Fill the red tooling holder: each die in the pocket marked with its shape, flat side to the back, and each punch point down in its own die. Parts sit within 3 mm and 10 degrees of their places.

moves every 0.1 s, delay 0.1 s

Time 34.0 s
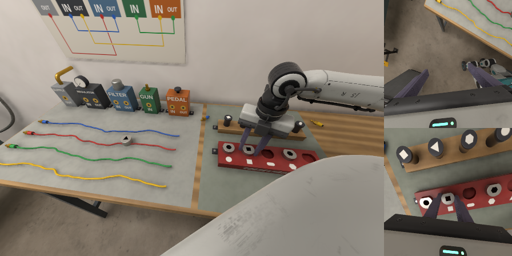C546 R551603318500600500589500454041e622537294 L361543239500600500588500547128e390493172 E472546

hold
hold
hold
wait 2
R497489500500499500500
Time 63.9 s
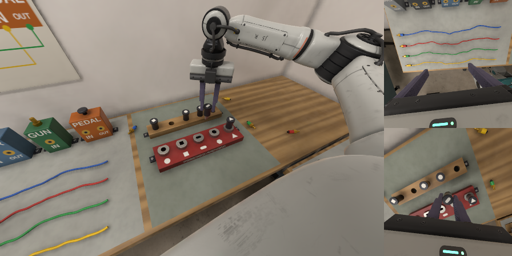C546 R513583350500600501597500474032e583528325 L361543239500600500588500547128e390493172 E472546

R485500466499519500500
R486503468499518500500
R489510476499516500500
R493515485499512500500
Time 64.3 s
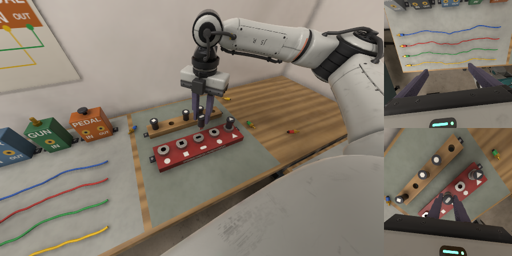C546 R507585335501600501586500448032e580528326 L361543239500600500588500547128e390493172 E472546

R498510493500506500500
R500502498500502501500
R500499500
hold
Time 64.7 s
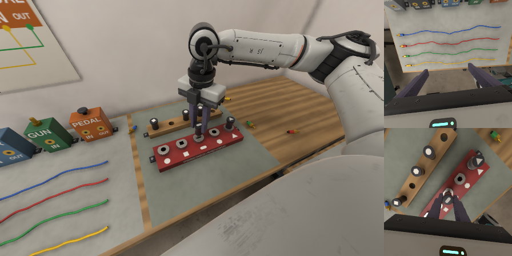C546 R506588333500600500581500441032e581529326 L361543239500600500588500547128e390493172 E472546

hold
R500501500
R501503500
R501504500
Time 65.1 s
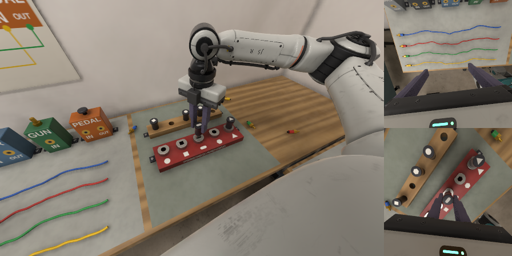C546 R506589333500600500581500441032e581529326 L361543239500600500588500547128e390493172 E472546

R500503500
hold
R500500500
hold
hold
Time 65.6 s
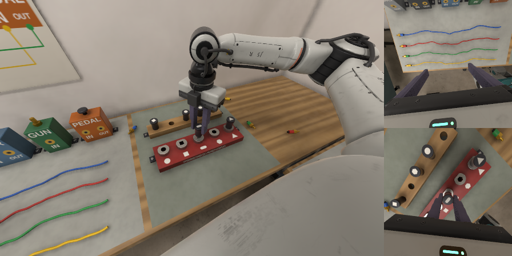C546 R506590333500600500581500441032e581530326 L361543239500600500588500547128e390493172 E472546

R500504500
R500509500
R500509500
R500507500
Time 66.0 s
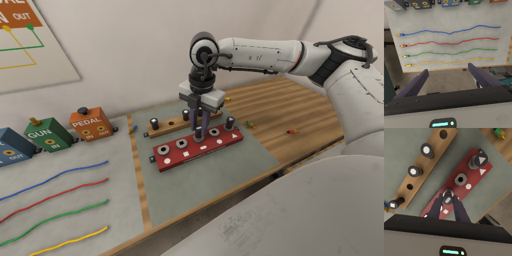C546 R506594333500600500581500441032e581531327 L361543239500600500588500547128e390493172 E472546

R500504500
hold
hold
R500500500500500500520
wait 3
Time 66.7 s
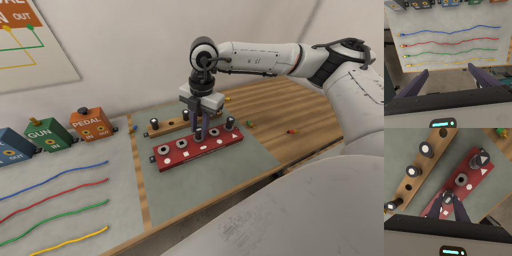C546 R506595333500600500581500441032e581531327 L361543239500600500588500547128e390493172 E472546

hold
hold
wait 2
R500489500
R499479502
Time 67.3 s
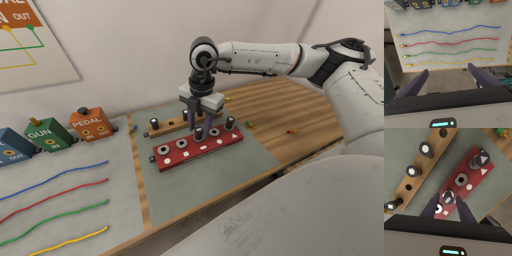C546 R506593333500600500581500441052e581531327 L361543239500600500588500547128e390493172 E472546

R493479514500499500500
R487485528500498500500
R484493537500497499500e476493506
R482498541500497500500
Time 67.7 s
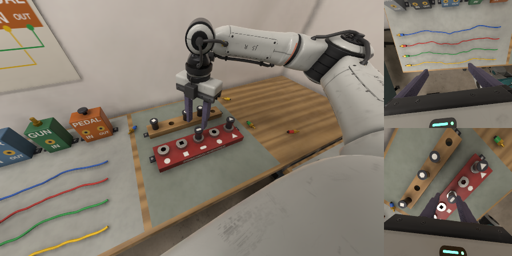C546 R502586341500600500582500443052e574528328 L361543239500600500588500547128e390493172 E472546

R481501543501497500500
R482505541501497500500
R487516530501498500500
R492526519501498500500
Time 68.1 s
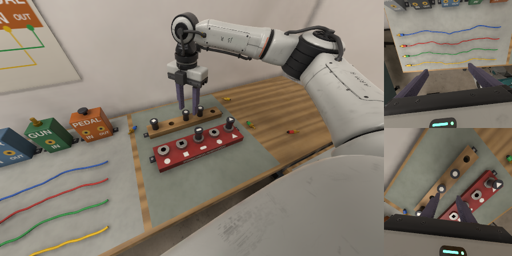C546 R494588359501600499585499447052e562529330 L361543239500600500588500547128e390493172 E472546

R496527510
R499521503
R500512500
R500504500501500501500
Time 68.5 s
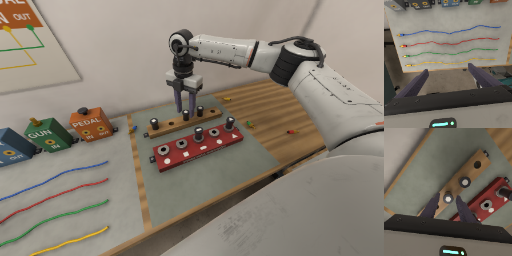C546 R493598362501600499585499448052e561533331 L361543239500600500588500547128e390493172 E472546

R500500500
hold
R500500500500500500467
R500500500
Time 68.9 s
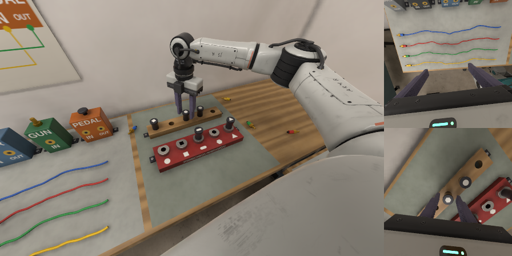C546 R493598362500600500585500448052e561533331 L361543239500600500588500547128e390493172 E472546

hold
hold
hold
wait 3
R500488500
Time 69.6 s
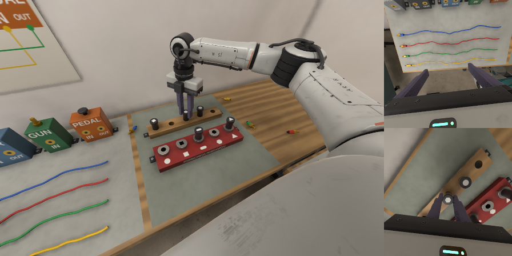C546 R493598362500600500585500448032e561533331 L361543239500600500588500547128e390493172 E472546

R501476499500501500500
R508468493500503500500
R517468486500506500500
R527477480500508500500
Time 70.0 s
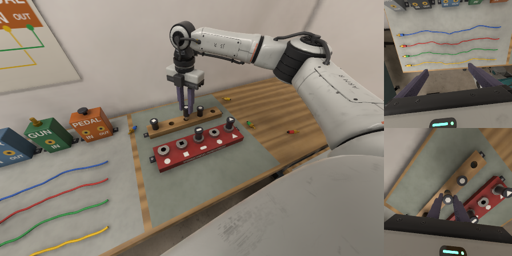C546 R496588360500600500584500445032e566528330 L361543239500600500588500547128e390493172 E472546

R534489474499508500500
R537497471499508500500
R537499471499508500500
R535501473499507499500e538500485
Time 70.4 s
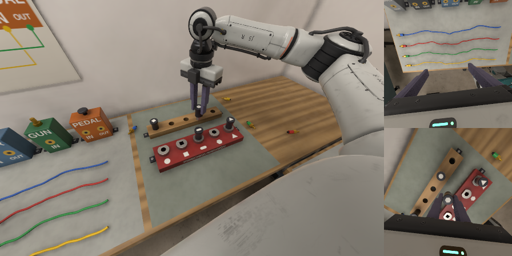C546 R510584349500600501576501435032e584528325 L361543239500600500588500547128e390493172 E472546

R530504476499507499500
R520510484499505499500
R510514492499503500500
R504510497
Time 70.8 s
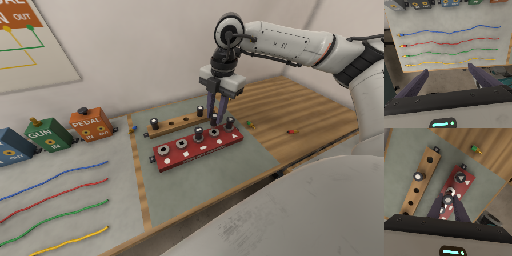C546 R521587340500600500570500429032e594530321 L361543239500600500588500547128e390493172 E472546

hold
R500499499
hold
hold
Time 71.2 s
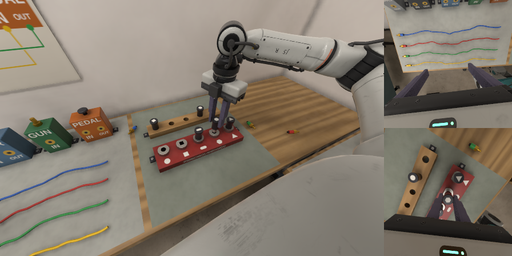C546 R522589339500600500570500428032e594530320 L361543239500600500588500547128e390493172 E472546

R500501500
R500503500500501500500
R500504500
R500504500
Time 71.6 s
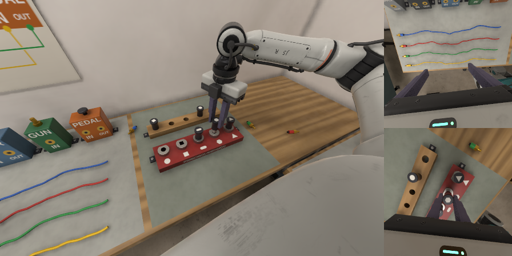C546 R522590340500600500569500428032e594531320 L361543239500600500588500547128e390493172 E472546

hold
hold
hold
R500504500
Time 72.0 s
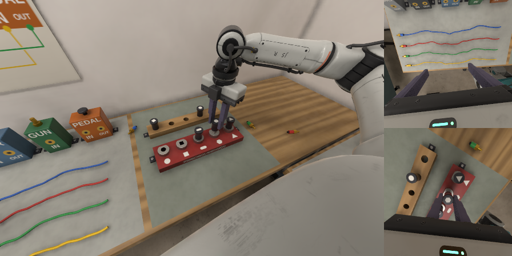C546 R522591340500600500569500428032e594531320 L361543239500600500588500547128e390493172 E472546

R500509500
R500510500
R500507500
R500503500
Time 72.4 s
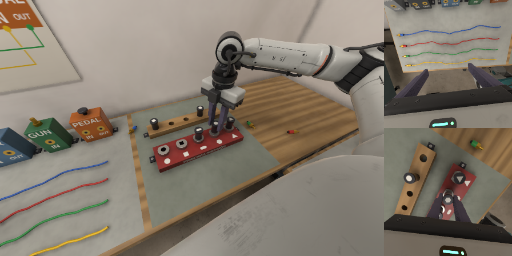C546 R522595340500600500569500428032e595532320 L361543239500600500588500547128e390493172 E472546

hold
R500500500
hold
R500501500500500500520
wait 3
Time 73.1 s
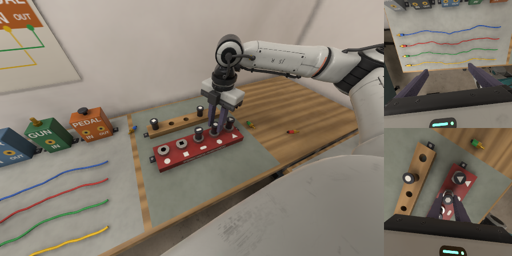C546 R522595340500600500569500428038e595533320 L361543239500600500588500547128e390493172 E472546

hold
hold
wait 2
R500488500
R499478502
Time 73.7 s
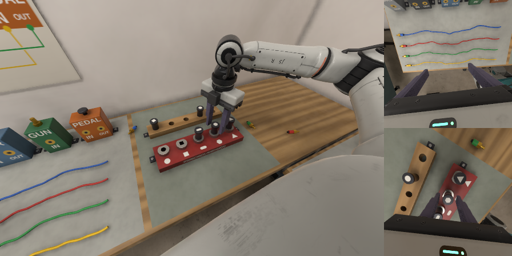C546 R522593340500600500569500428052e595532320 L361543239500600500588500547128e390493172 E472546

R493479514
R487485528
R483492537
R482498542
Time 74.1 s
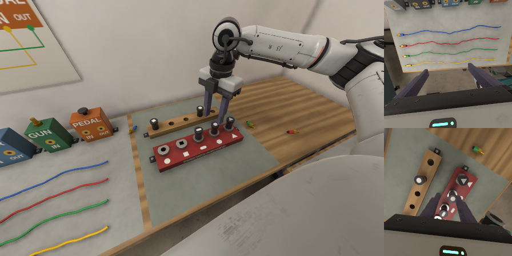C546 R518586348500600499569500427052e587530324 L361543239500600500588500547128e390493172 E472546

R482502543e470496511
R482505541
R486515531
R492526519
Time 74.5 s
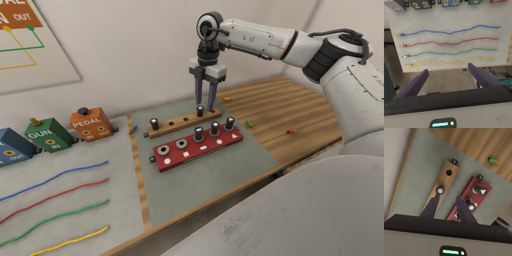C546 R510588366500600499569499428052e574530329 L361543239500600500588500547128e390493172 E472546

R497527509
R499521503
R500512500
R500504500501500500500
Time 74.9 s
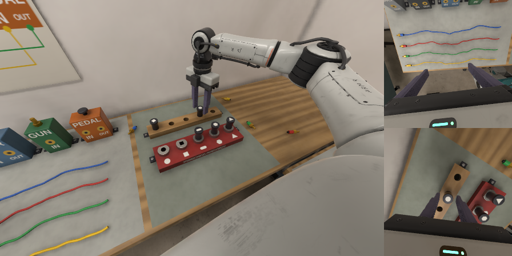C546 R509598369500600499569500428052e572533329 L361543239500600500588500547128e390493172 E472546

hold
hold
R500499500500500500467
hold
R500500500
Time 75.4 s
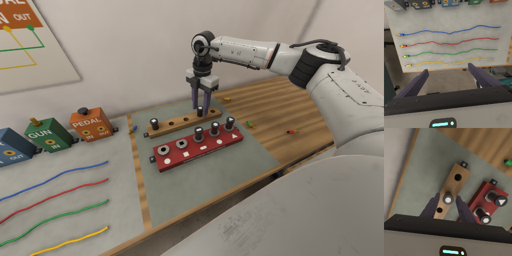C546 R509598369500600500569500428052e572533329 L361543239500600500588500547128e390493172 E472546

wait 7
R500501500
hold
hold
R501490500
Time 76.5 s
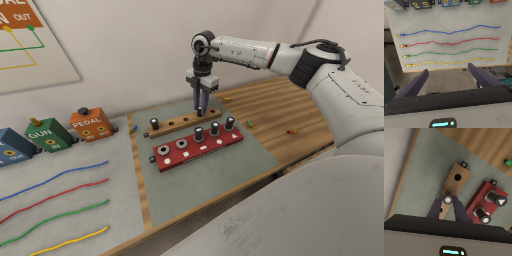C546 R509598369500600500569500428032e572533329 L361543239500600500588500547128e390493172 E472546

R500477499
R493467491
R485467480
R479477470
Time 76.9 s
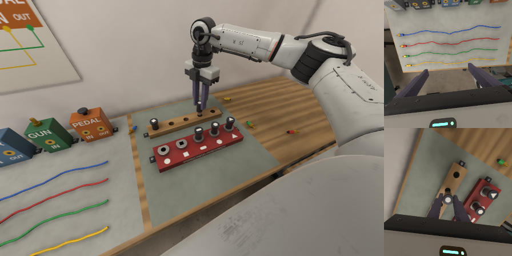C546 R506587365500600500569500428032e571529329 L361543239500600500588500547128e390493172 E472546

R474489463
R472496459
R472498459e487494501
R471499459
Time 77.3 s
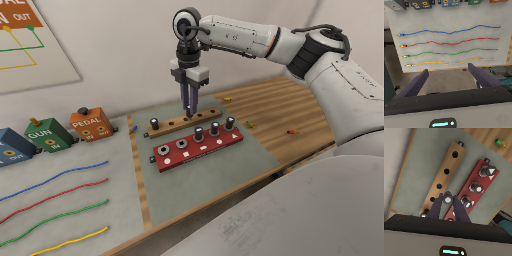C546 R494584348500600501569500428032e566526330 L361543239500600500588500547128e390493172 E472546

R471499459
R472500459
R473500459
R474501461
